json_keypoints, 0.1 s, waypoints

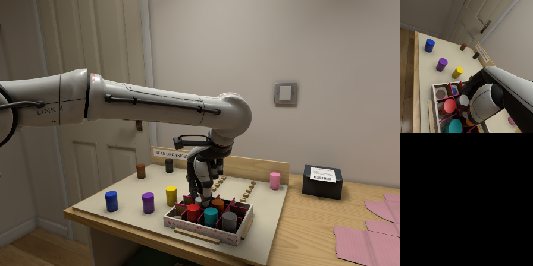R 546 -198 78, 1 0 -100, 71 71 1, 25, tips 21 43 176, 34 90 178, 8 88 178, -15 61 80, -31 59 72. Base. Camera -26 -471 410, 88 42 -22, 43 -90 -2
{"arm": {"points": [544.5, -198.4, 197.8, 529.8, -214.1, 77.7, 561.4, -182.7, 78.0], "thumb": [21.3, 42.8, 176.2], "index": [33.7, 89.6, 177.9], "middle": [8.3, 87.7, 177.5], "ring": [-14.7, 61.0, 79.7], "little": [-31.3, 59.4, 72.2]}, "base": [0.0, 0.0, 0.000]}

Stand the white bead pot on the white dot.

{"arm": {"points": [545.1, -198.7, 196.2, 534.6, -210.1, 76.1, 557.3, -187.4, 76.3], "thumb": [21.8, 42.1, 176.2], "index": [33.8, 89.6, 177.8], "ring": [-15.0, 61.5, 79.5], "little": [-30.4, 59.0, 72.6]}, "base": [-0.3, 0.0, 0.000]}
